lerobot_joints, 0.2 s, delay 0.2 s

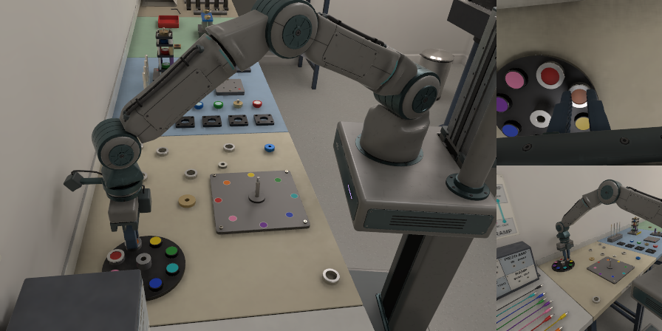R joints -26 57 2 68 -2 55 19, 635 299 882, -1 0 -100, 17 -98 0, 18. Torso joints 554. Base. Camera 415 879 1490, 0 -81 -58, -100 -3 5
{"j1.pos": -26.3, "j2.pos": 57.5, "j3.pos": 2.1, "j4.pos": 67.8, "j5.pos": -2.0, "j6.pos": 55.0, "j7.pos": 18.5, "grip.pos": 16, "t1.pos": 554.0, "forward.pos": 0.0, "left.pos": 0.0, "turn_left.pos": 0.0}

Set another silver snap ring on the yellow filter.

{"j1.pos": -19.9, "j2.pos": 51.3, "j3.pos": 2.3, "j4.pos": 73.0, "j5.pos": -2.0, "j6.pos": 55.9, "j7.pos": 12.4, "grip.pos": 40, "t1.pos": 554.5, "forward.pos": 0.0, "left.pos": 0.0, "turn_left.pos": 0.0}
